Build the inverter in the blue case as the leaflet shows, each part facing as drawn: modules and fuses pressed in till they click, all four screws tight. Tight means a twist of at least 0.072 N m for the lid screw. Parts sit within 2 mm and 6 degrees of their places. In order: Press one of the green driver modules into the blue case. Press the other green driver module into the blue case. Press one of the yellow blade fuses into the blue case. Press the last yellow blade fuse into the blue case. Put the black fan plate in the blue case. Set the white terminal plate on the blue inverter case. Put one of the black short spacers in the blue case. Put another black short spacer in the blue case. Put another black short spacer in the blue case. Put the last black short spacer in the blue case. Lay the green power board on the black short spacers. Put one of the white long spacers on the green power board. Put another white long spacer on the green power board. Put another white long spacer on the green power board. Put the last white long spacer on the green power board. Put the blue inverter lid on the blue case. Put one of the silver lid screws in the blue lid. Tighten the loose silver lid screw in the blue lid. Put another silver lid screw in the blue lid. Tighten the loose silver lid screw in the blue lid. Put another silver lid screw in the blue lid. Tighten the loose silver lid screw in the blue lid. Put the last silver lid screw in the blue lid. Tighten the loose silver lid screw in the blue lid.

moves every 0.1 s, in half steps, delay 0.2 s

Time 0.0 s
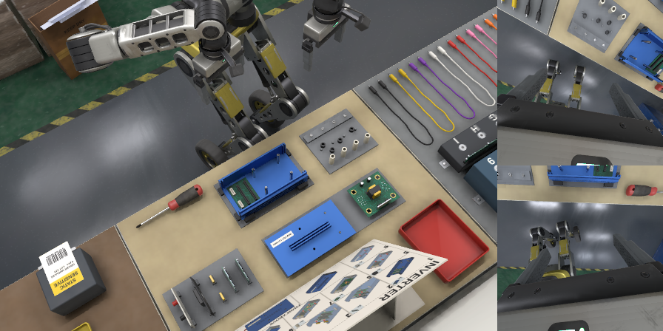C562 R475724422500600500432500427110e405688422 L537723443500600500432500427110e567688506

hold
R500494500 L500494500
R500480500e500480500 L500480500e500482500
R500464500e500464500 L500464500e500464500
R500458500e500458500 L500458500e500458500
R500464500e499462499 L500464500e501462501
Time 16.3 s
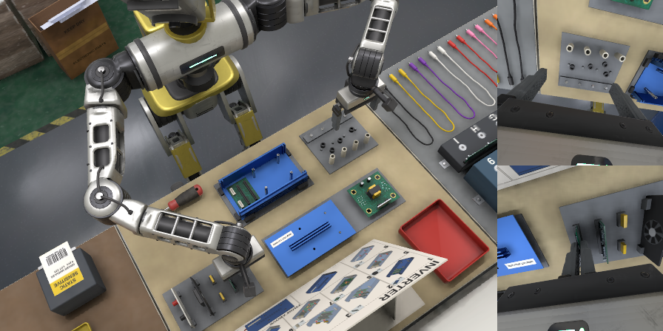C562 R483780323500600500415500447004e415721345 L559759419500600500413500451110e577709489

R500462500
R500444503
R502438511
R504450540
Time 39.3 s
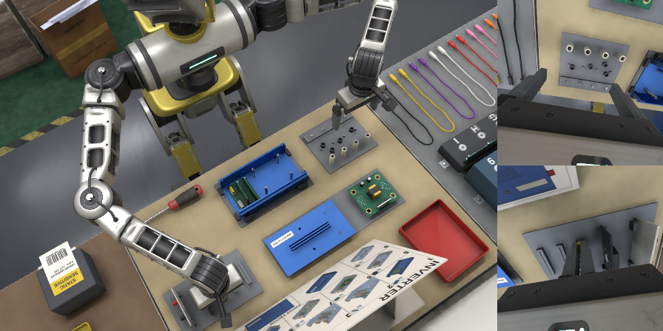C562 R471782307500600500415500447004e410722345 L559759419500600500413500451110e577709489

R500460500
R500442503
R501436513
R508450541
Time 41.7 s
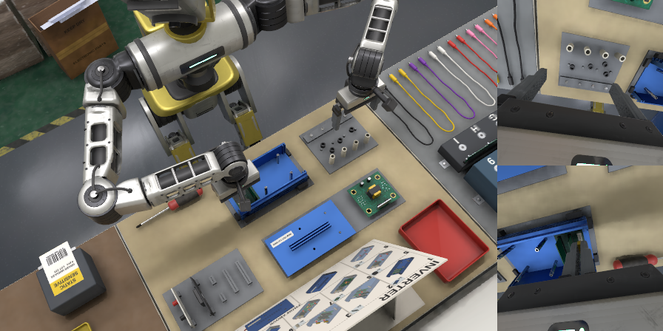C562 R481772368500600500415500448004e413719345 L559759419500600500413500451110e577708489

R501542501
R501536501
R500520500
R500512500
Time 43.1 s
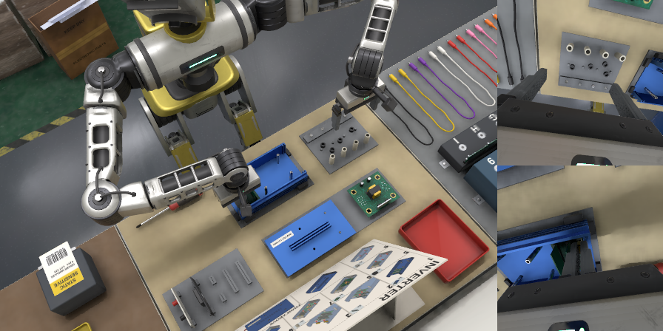C562 R482780368500600500415500448004e413723345 L559759419500600500413500451110e577708489

R500498500500500500514
R500498500500500500506
R501494501
R501476501
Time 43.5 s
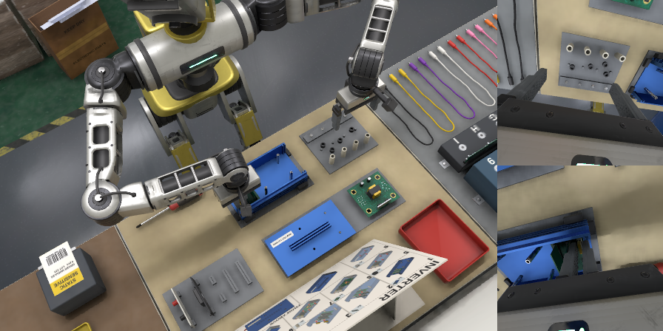C562 R481780368500600500415500448017e413723345 L559759419500600500413500451110e577708489

R499458496
R490450474
R480454448501500501520
R470472422
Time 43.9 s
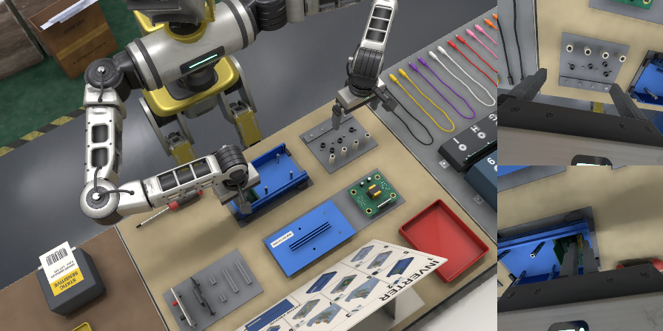C562 R481775368500600500415500448010e413720345 L559759419500600500413500451110e577708489

R465492405
R463502399
R463502399
R463502399
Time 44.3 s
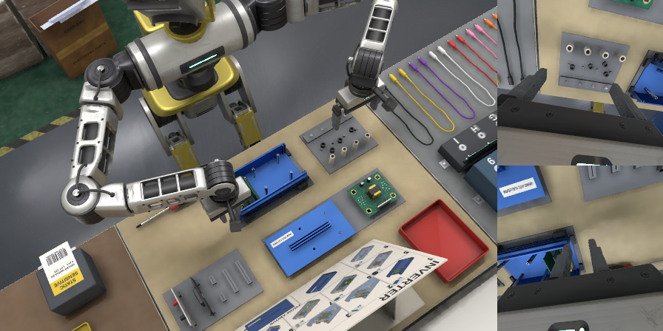C562 R476769355500600500415500448030e404717345 L559759419500600500413500451110e577708489

R463502399
R463502399
R464502403
R468502413
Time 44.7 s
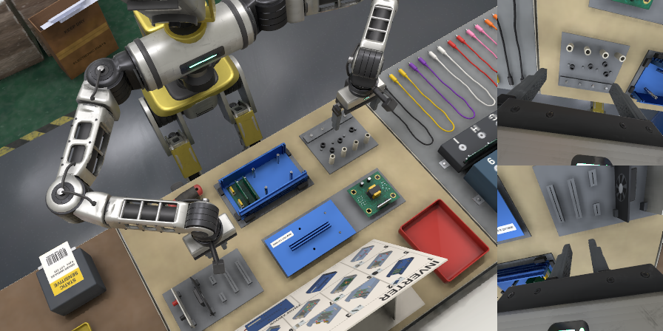C562 R467769330500600501415500448030e397716345 L559759419500600500413500451110e577708489

R473502428
R481502449
R489502470
R495500486
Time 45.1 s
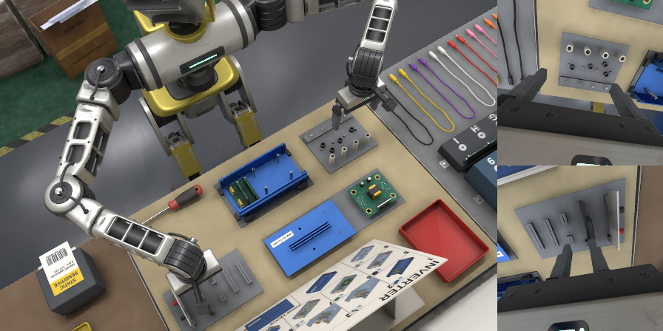C562 R460770311500600501415500448030e397716345 L559759419500600500413500451110e577708489

hold
hold
hold
R501510499
R501520499
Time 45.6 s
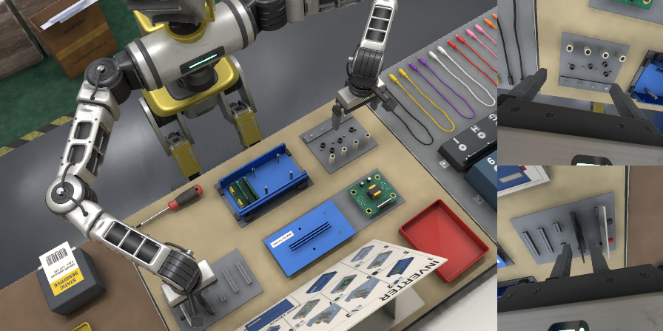C562 R458770307500600500415500447030e397716345 L559759419500600500413500451110e577708489

R501532501500498500500
R500536500
R500528500
R500518500
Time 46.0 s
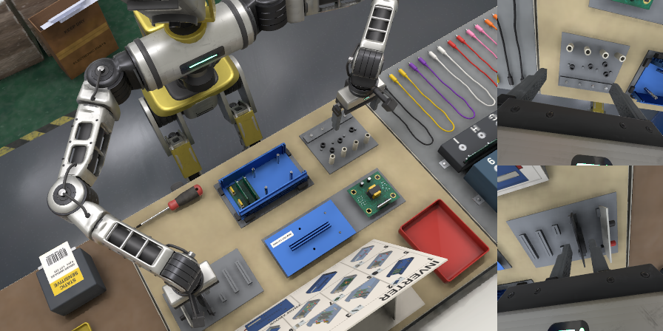C562 R458774307500600500415500447030e398718345 L559759419500600500413500451110e577708489

hold
R500502500
R500500500499500499470
hold
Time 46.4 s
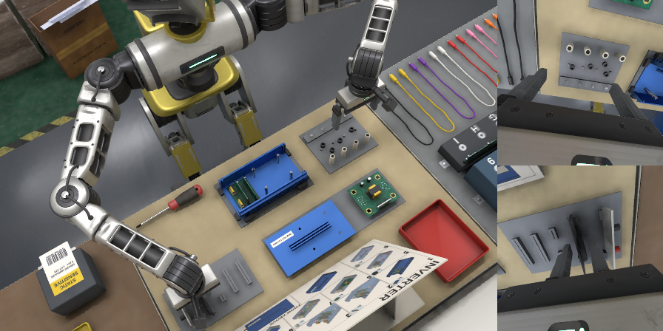C562 R458778307500600500415500447030e398720345 L559759419500600500413500451110e577708489

hold
hold
R500496500
R500478500
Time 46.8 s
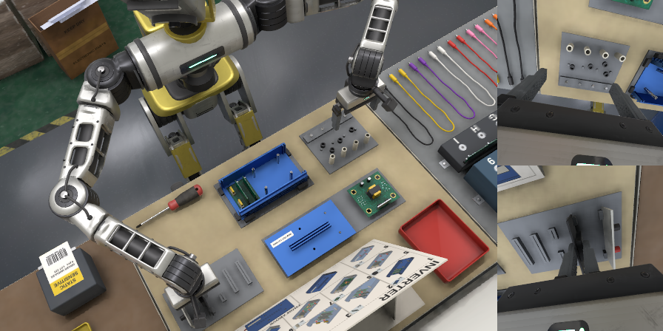C562 R458778307500600500415500447012e397720346 L559759419500600500413500451110e577708489

R501456501
R503436506
R511432515
R528450542
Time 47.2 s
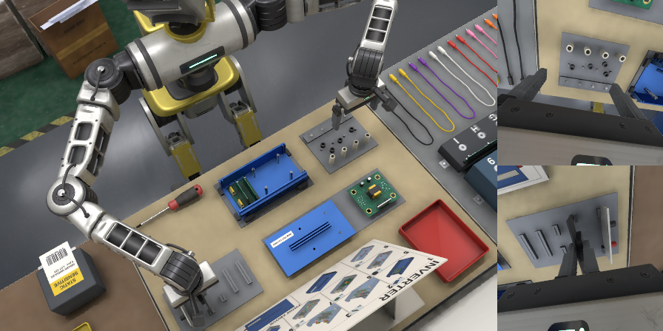C562 R458772307501600500415500447012e397718345 L559759419500600500413500451110e577708489

R547474573501500501500e511482498
R556490586e520488498
R559496589e530498497
R559500592
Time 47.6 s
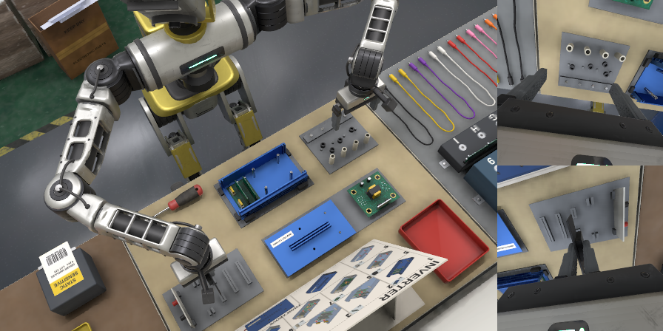C562 R464763316500600500415500447012e398713345 L559759419500600500413500451110e577708489

R559502592
R558502591
R558500591
R560500591
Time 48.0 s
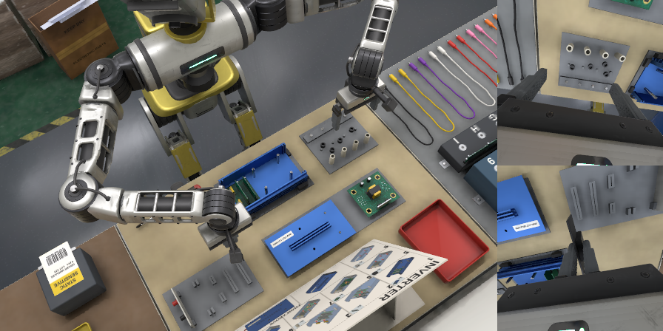C562 R479762338500600500415500447012e406713344 L559759419500600500413500451110e577708489

R560500591
R558500591
R558500591
R559500592
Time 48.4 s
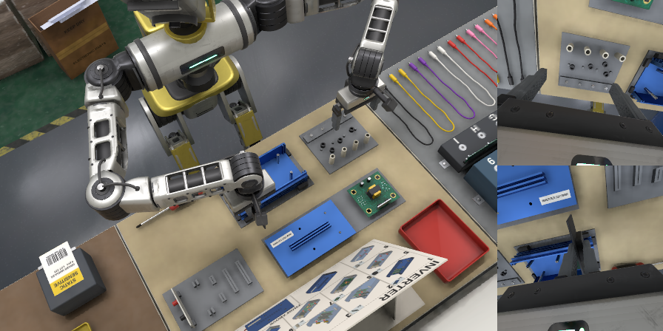C562 R492762358500600500415500447012e420713345 L559759419500600500413500451110e577708489

R558500591
R559500589
R556500586
R550500579
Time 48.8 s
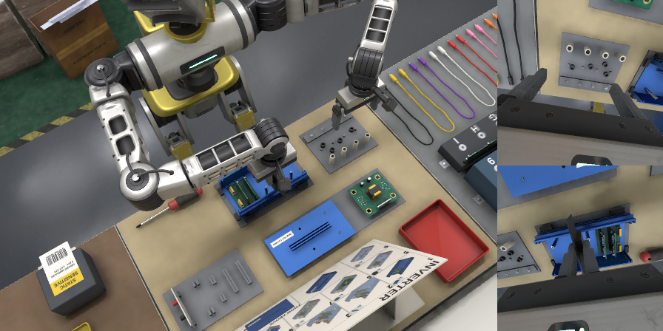C562 R505763378499600500415500447012e437713350 L559759419500600500413500451110e577708489

R542500564
R529504544
R517508525
R507508510
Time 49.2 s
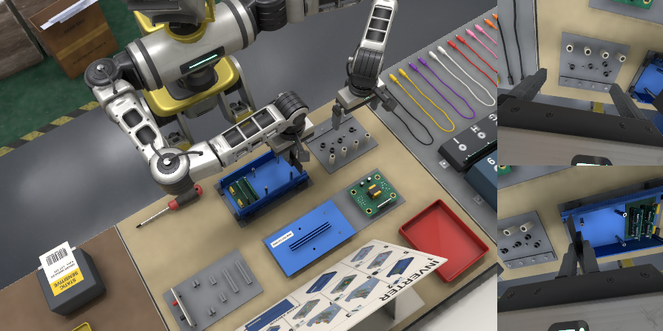C562 R516763394500600500415500447012e452713359 L559759419500600500413500451110e577708489

hold
hold
hold
R499502501
R499506501500502500500
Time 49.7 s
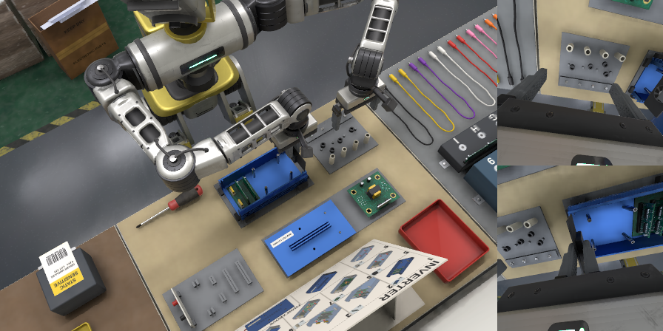C562 R517764396500600500415500447012e454713361 L559759419500600500413500451110e577708489

R500508500
R500508500
R500508500
R500508500
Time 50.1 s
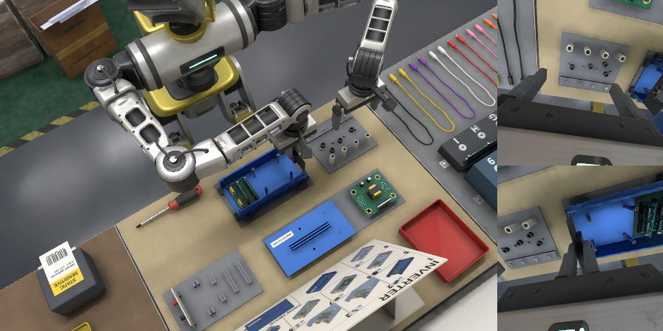C562 R517765396500600500415500448012e454714361 L559759419500600500413500451110e577708489

R500506500
hold
hold
R500518500
